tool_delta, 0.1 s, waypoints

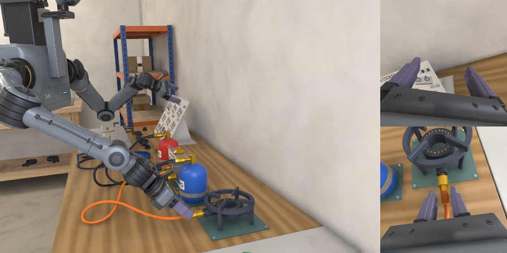R -27 467 894, 66 73 20, 30 -1 -95, 30. L -80 201 1741, 78 43 46, 13 60 -79, 94. Base. Camera 1344, -1 21 98, 100 3 0

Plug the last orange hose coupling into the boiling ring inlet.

R504500482500501500500 L500500500500500500500 B500500500
